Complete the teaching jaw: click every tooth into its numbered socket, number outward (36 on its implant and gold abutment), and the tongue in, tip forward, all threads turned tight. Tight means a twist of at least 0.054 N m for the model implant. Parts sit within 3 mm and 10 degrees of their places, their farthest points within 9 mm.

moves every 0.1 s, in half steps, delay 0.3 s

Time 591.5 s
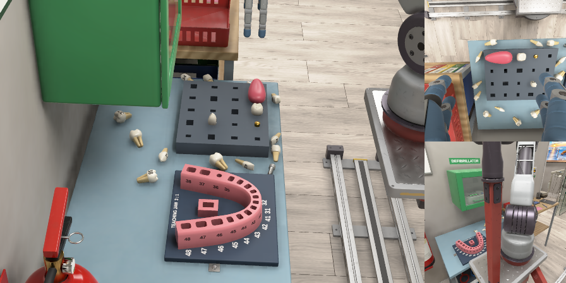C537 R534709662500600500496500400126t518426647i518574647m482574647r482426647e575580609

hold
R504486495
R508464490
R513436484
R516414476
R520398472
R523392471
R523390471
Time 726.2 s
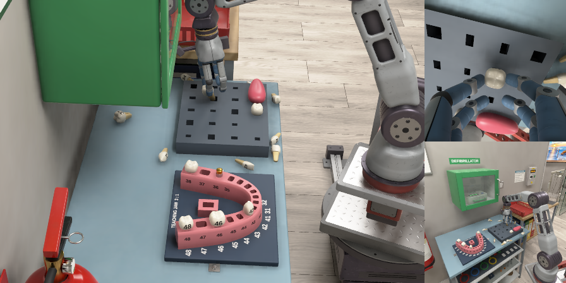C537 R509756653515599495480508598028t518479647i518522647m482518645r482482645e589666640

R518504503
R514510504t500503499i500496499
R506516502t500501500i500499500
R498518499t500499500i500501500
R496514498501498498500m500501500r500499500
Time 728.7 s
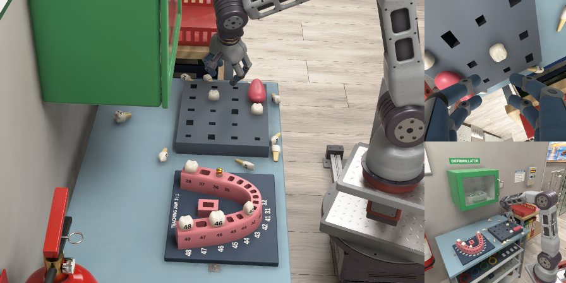C537 R516747657501588547407483533042t518471647i518529647m482529647r482470647e603661631

R487520499506490492500
hold
R500502500500500500500
hold
hold
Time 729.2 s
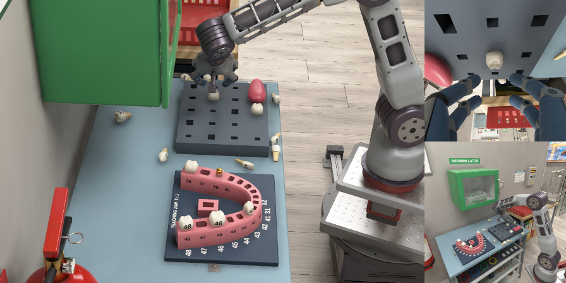C537 R509750656503579561400500504042t518471647i518529647m482529647r482470647e594664628

R500512500500496500500
R500522500500492500500
R500526500
R500526500t500502500i500497500m500498500r500502500
R500526500t500506500i500494500m500495500r500505500
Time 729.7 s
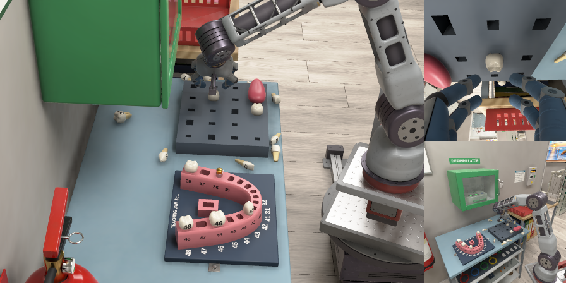C537 R509752656501579562400500502042t518471647i518529647m482529647r482470647e594664628

R500524500i500491500m500492500r500508500
R500514500t500506500i500494500m500490500r500510500
Rt500506500i500494500m500495500r500505500
R500500500m500496500r500505500
Rt500503499i500493498m500497499r500503499
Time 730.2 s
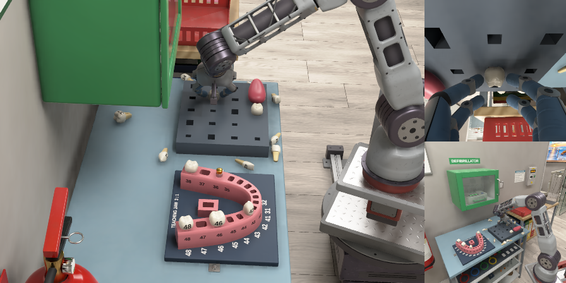C537 R509758656501579562400500501029t518477647i518522647m482522647r482477647e592665627

Rt500506497i500490496m500493497r500507497
hold
R500496500t500508498i500489497m500494499r500506499
R500476500
R500452500m500498500r500502500
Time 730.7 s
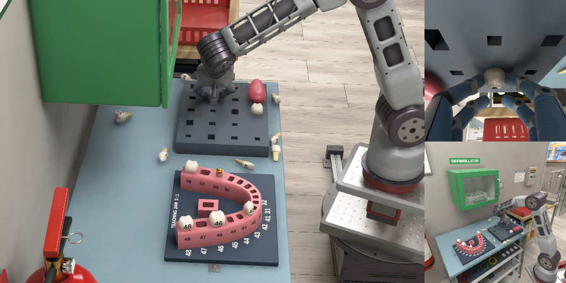C537 R509758656501579562400500501025t518479646i518520647m482514644r482485644e592665627

R501440498500498500500
R500438489498496499500
R495444459493484495500
R490454424488472493500
R489464400484462491500
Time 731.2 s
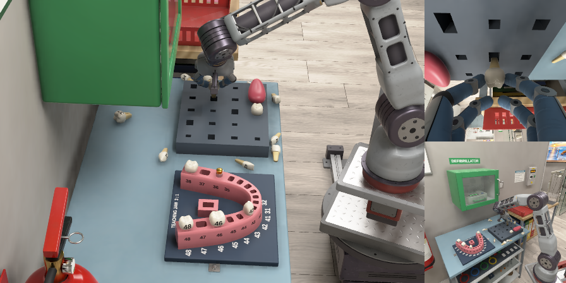C537 R509747655500579561400500500024t518480647i518520647m482511644r482489644e597663628

R490468390482456490500
R488478382483452493500
R487486380484452496500
R488492378486452496500
R488496378488450497500
